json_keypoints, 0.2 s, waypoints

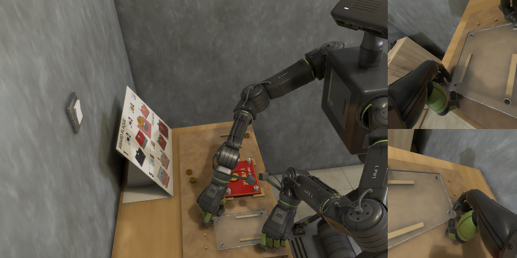R 544 176 13, 2 2 -100, 70 71 2, 10, tips 16 31 106, 17 67 108, 6 44 72, -10 40 63, -21 39 57. L 377 289 13, 1 0 -100, -69 -73 -1, 12, tips 15 -28 106, 17 -66 108, 6 -44 74, -10 -40 67, -22 -39 60. Base. Camera 550 970 992, 2 -80 -59, -99 6 -11
{"right": {"points": [541.8, 174.6, 133.1, 533.6, 166.0, 12.8, 554.4, 186.9, 13.5], "thumb": [16.4, 31.0, 105.6], "index": [17.0, 67.5, 108.5], "middle": [6.3, 43.6, 71.6], "ring": [-9.7, 40.1, 63.3], "little": [-20.7, 39.1, 57.2]}, "left": {"points": [376.1, 288.8, 133.5, 366.1, 278.0, 13.3, 387.8, 300.8, 13.6], "thumb": [15.3, -28.1, 106.5], "index": [17.4, -65.7, 108.2], "middle": [6.4, -43.5, 74.2], "ring": [-9.9, -40.3, 66.5], "little": [-21.6, -38.9, 60.0]}, "base": [0.0, 0.0, 0.000]}

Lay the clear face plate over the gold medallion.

{"right": {"points": [535.6, 180.3, 135.7, 530.6, 175.6, 15.5, 544.5, 190.0, 16.0], "thumb": [18.3, 37.3, 103.8], "index": [19.0, 57.6, 104.6], "middle": [6.3, 43.6, 68.6], "ring": [-9.7, 40.0, 60.3], "little": [-20.1, 39.4, 55.1]}, "left": {"points": [380.7, 285.8, 136.2, 372.3, 275.9, 16.0, 392.0, 296.5, 16.3], "thumb": [21.1, -30.3, 106.5], "index": [18.3, -62.8, 107.4], "middle": [6.4, -43.5, 74.3], "ring": [-10.0, -40.4, 66.8], "little": [-21.1, -39.0, 60.2]}, "base": [0.0, -0.2, 0.000]}
